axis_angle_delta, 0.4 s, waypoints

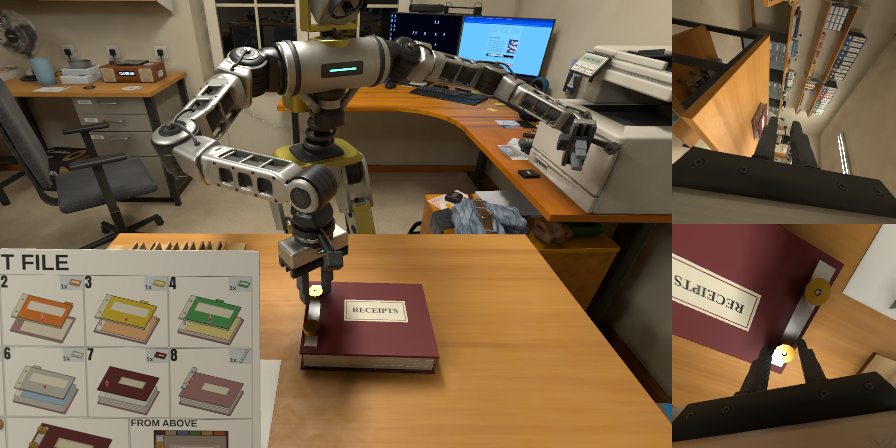R 511 -266 866, 0 0 -100, 15 -99 0, 36. L 516 417 988, 58 -80 -11, 3 -11 99, 19. Base. Camera 954 -458 1327, -74 39 -55, 46 89 1

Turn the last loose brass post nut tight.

right rotation: 0.01 0.00 1.00 48.6
base: 0.0 0.0 0.0
